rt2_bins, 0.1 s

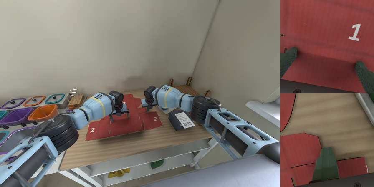R 610 -181 877, 18 -1 -98, 2 -100 1, 0. L 566 44 875, 0 0 -100, 2 -100 0, 109. Base. Camera 102 -17 1450, 78 -15 -61, -19 -98 0

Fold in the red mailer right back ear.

0 128 130 133 128 128 128 255 128 128 128 128 128 128 0 128 128 128
